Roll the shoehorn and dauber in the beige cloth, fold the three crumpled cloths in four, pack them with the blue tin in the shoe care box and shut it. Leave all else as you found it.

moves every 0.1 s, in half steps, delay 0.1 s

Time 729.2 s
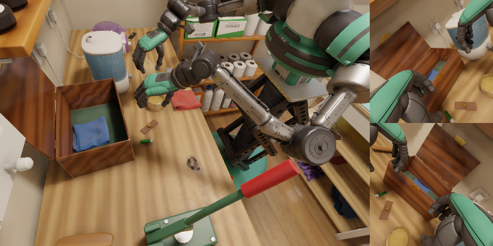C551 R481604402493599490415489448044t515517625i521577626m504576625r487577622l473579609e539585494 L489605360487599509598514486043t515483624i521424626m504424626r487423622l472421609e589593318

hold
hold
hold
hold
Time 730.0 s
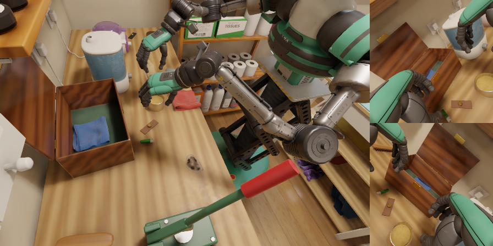C551 R481605402494599490415489448044t515517625i521577626m504576625r487577622l473579609e539585494 L489605360487599509598514486043t515483624i521424626m504424626r487423622l472421609e589593318

hold
hold
hold
R500500500e504496500 L500500500e504494502
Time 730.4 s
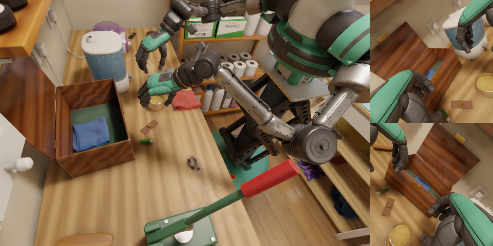C551 R481605402494599490415489448044t515517625i521577626m504576625r487577622l473579609e539585494 L489606360487599509598514486043t515483624i521424626m504424626r487423622l472421609e589593318

R500502500e506490501 L500502500e506490501
Re508482503 Le510482503
Re510480503 Le513480505
Re512476501 L500500500e513474505
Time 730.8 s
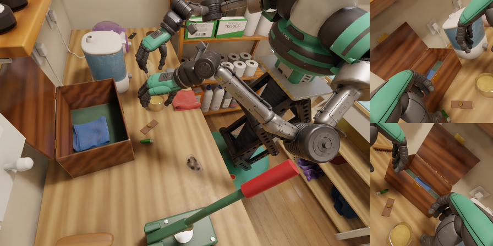C551 R480605402494599490415489448044t515517625i521577626m504576625r487577622l473579609e540582494 L489606360487599509598514486043t515483624i521424626m504424626r487423622l472421609e591591318

Re512474501 Le515472507
Re514470501 Le515470507
R500502500e514468501 Le515468507
Re514468501 Le515466507
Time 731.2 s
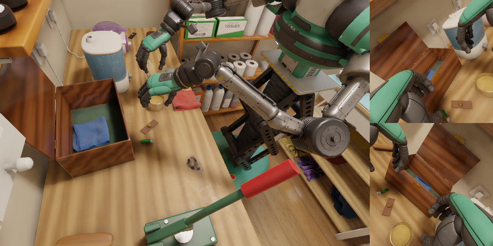C551 R480605402494599490415489448044t515517625i521577626m504576625r487577622l473579609e543576494 L489606360487599509598514486043t515483624i521424626m504424626r487423622l472421609e594584320

Re514468501 Le513466507
Re512466499 Le513466507
Re512468499 L500500498e511466507
R502500500e512470499 Le511468507
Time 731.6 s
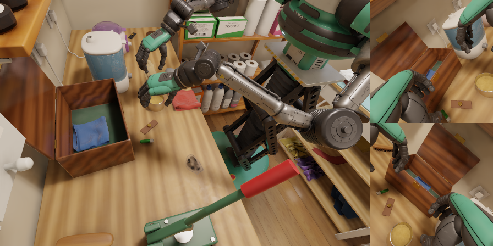C551 R480605402494599490415490448044t515517625i521577626m504576625r487577622l473579609e545570494 L489606360487599509598514485043t515483624i521424626m504424626r487423622l472421609e596578321

Re510474497 L500498500e509472507
Re508478497 Le507476507
R500500500e506482497 Le505482506
Re504486500 Le504486504
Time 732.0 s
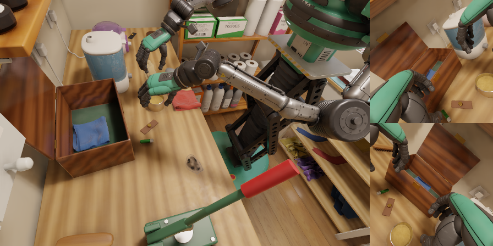C551 R481605402494599490415490448044t515517625i521577626m504576625r487577622l473579609e547565494 L489606360488599509598514486043t515483624i521424626m504424626r487423622l472421609e597572322

hold
hold
hold
hold
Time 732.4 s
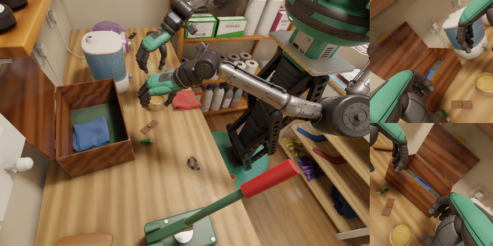C551 R481606402494599490415489448044t515517625i521577626m504576625r487577622l473579609e547564494 L489606360487599509598514486043t515483624i521424626m504424626r487423622l472421609e598572323

hold
hold
R527518507502500500500 L540512498500498502500t500501500i500498500m500498500r500499500l500499500
R555542513506502499500 L578530495501496506500t500506500i500494500m500494500r500494500l500494500
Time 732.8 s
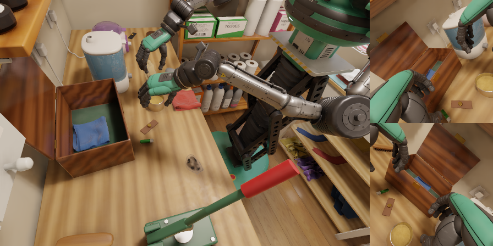C551 R482606403494599490415490448044t515517625i521577626m504576625r487577622l473579609e548564495 L490606360487599509598514486044t515483624i521424626m504424626r487423622l472421609e600572322

R574556517508504497500 L604542494503496506500
R574554517508504499500 L606538494503496506500
R570554519508504499500 L604538494503496506500
R568556518508502497500 L598540497503496506500t501502500i500498500m500498500r500498500l500499500
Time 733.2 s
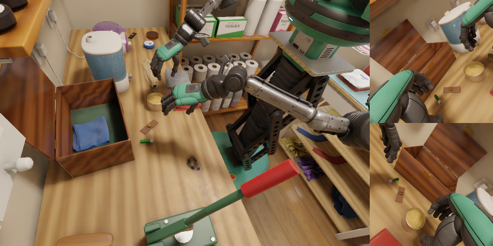C551 R496618406494600496414493450044t515517625i521577626m504576625r487577622l473579609e554569500 L511615359482598510598519489055t514488624i521418626m504418626r487418622l472416609e620576315

R551548513506504495500 L586538498503498506500t501505500i500495500m500495500r500495500l501499500
R539542508 L576536501501500506500m500496500l501499500
R531538507502504498500 L570534501501500506500t500503500l501498500
R529536507502502498500e513506505 L569534503501500506500l500498500
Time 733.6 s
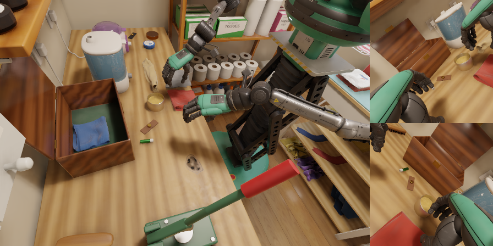C551 R505627409496600498412496452044t515517625i521577626m504576625r487577622l473579609e558573502 L527622359477597511597524491063t515492624i521414626m504414626r487413622l473414609e637575312

R529534507502502496500e512504503 L568534501501500506500l499498500
R527532507502504496500e512506503 L564530502501500506500l499498500
R520524504 L542522502
L518508502
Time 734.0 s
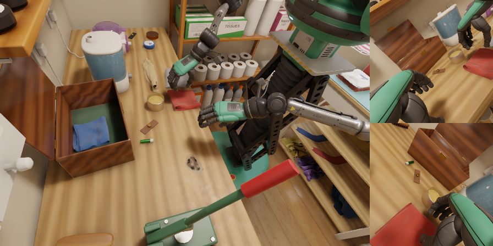C551 R510633410499600499411499454044t515517625i521577626m504576625r487577622l473579609e561574502 L539628359473596511596528491064t515493624i521414626m504414626r487413622l472411609e649573312

L500500500
hold
hold
R504516498t500505500i500495500m500495500r500495500l500496500 L501502506
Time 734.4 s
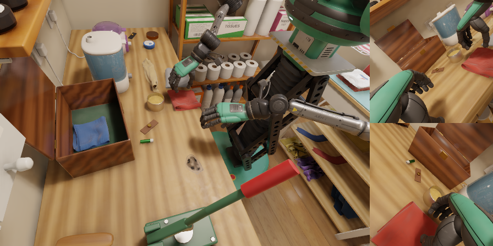C551 R510634410499600500411499454044t515517625i521577626m504576625r487577622l473579609e561574502 L539628359473596511596528491064t515493624i521414626m504414626r487413622l472411609e650573312

R510532495t501509499i500496499m500498500l500495500 L501506512500500502500
R514544495t500503500i500498500r500498500l499500500 L501508514
R512540495t500503500i500498500m500499500r500499500l500498500 L500508516500500502500
R508534495t500510498i500493499m500496499 L500508516500500502500
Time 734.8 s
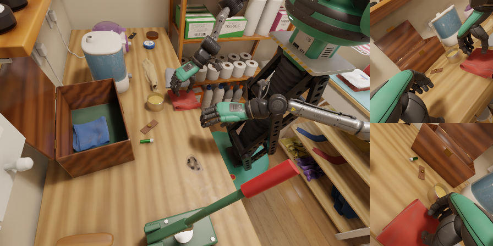C551 R512641409499600500411499454036t515523624i521573625m504574625r487573622l472576610e563577500 L539629362472595511595529491064t515493624i521414626m504414626r487413622l472411609e650575315

R504526498t500501500i500499500m500499500 L500508516
R500520500t500497500i500501500m500499500 L500508516500500504500
R502518500 L499508514
R502518500 L502508516
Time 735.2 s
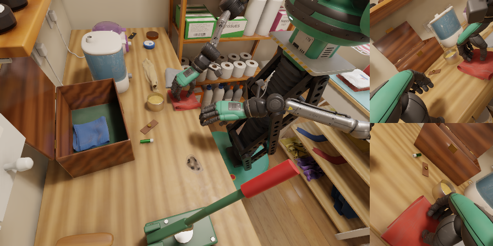C551 R513646409499600500411499454033t515524624i521571625m504572625r487572622l473574609e564578499 L539631365470595512595531491064t515493624i521414626m504414626r487413622l472411609e651578318

R500518500 L501508514500500502500
R500512500 L500508516
L499508514500500504500
R507500493 L500508516
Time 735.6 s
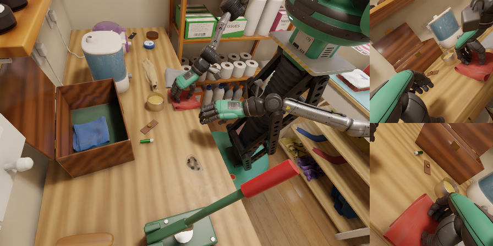C551 R513648409499600499411499454034t515522624i521572625m504571625r487572622l473574609e564579498 L539633368469594512594532491064t515493624i521414626m504414626r487413622l472411609e651580321

R513500485 L499508514
R518500478500502500500 L499506514500500502500
R518500478 L499506514
R520500478500502500500t500500501 L501506510500500502500
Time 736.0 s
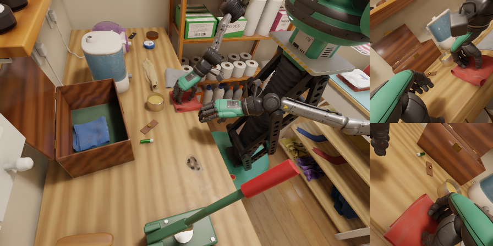C551 R516648405499600500411499455034t515522624i521572625m504571625r487572622l473574609e565581496 L539634371467594512594534491064t515493624i521414626m504414626r487413622l472411609e652582324

R520500478500502500500
R520500476e500506484 L500500500
R518502478500502500500t501500500
R518500478500502500500
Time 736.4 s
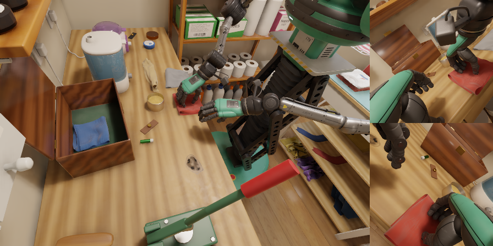C551 R520648401499600500410499456034t514523625i521572625m504571625r487572622l473574609e566582493 L539635372467594512594534491064t515493624i521414626m504414626r487413622l472411609e652583325

R518500478500504500500t502499500
R518500478
R518500478
R518500480500502502500
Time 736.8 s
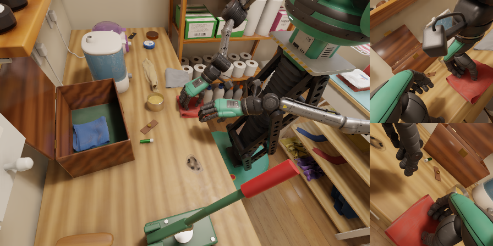C551 R523648397499600500410499457034t515523625i521572625m504571625r487572622l473574609e567584489 L539635372467594512594534491064t515493624i521414626m504414626r487413622l472411609e652583325

R520500478t501499500
R520502478498502500500
R518500480500502500500
R511500487500502500500
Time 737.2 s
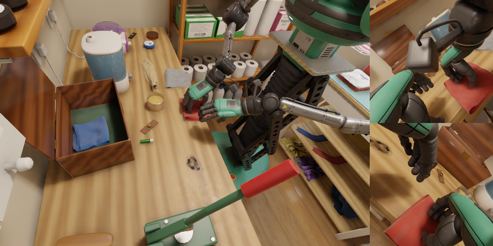C551 R527648392499600499409499459034t515522624i521572625m504571625r487572622l473574609e568586486 L539635372467594512594534491064t515493624i521414626m504414626r487413622l472411609e652583325

R503498494
R500490500
R500480500
R500472500
